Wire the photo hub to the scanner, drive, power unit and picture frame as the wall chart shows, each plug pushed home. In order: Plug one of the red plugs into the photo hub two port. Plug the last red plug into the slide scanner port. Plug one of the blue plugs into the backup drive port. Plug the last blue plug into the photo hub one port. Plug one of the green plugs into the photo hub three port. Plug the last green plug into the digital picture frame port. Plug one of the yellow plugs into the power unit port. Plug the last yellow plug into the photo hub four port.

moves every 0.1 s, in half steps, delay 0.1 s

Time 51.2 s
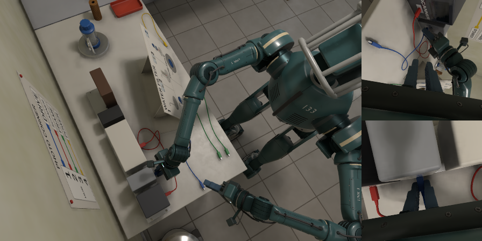C570 R493774288465592481451500587012e532697367 L538743275426553542454415525016e651709232

hold
R502502502500500500500
hold
hold
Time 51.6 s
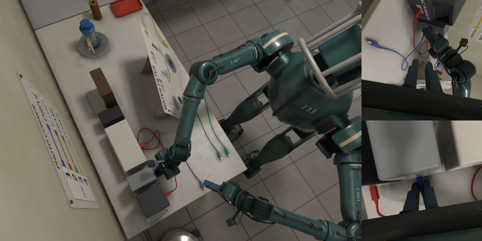C570 R492774288464591480451500587012e531697368 L538743275426553542453415524016e651709232

R502500502500500500510
R502500502500500500509
hold
R500500500
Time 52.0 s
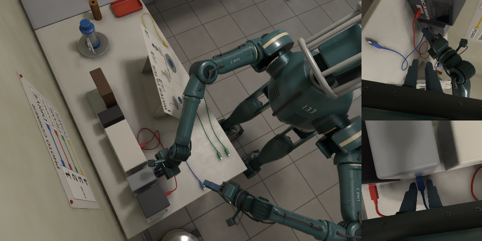C570 R493774289464591479451500587021e531697368 L538743275426553542453415525016e651709232

R500498500
R500494500
R500484500 L500502500502500498500
R502468504 L498502500
R511456511498498498500 L492508499503494488500
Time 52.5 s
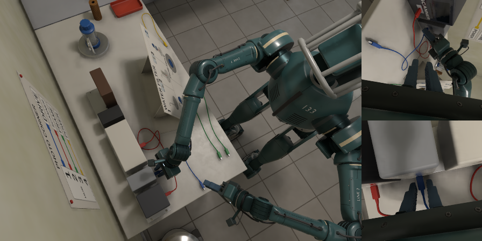C570 R493772289464591480451500587021e531696368 L538743275426553542453415524016e651709233

R523454522493494493500 L482524498506482465500
R529458525489490489506 L472538497508472447506e424454519
R526462519484486486500 L465542496508466441500
R521466512482484486500 L469540493504464443500
